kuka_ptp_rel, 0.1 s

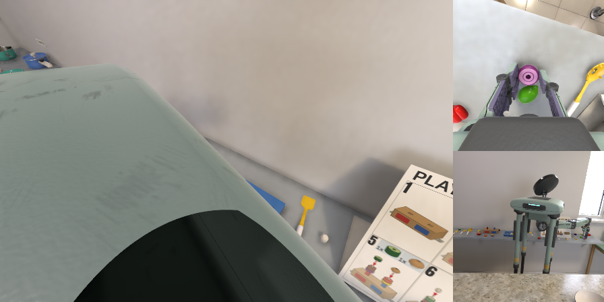R joints 67 93 -89 36 -90 93 -66, 692 -532 25, 0 0 -100, -57 82 0, 38. Torso joints 619. Base. Camera 202 67 551, 40 59 -70, 83 -56 0

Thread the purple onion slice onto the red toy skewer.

PTP_REL {A1 -0.42, A2 0.73, A3 0.18, A4 -0.78, A5 0.21, A6 0.74, A7 -0.33}
GRIP(28.6)
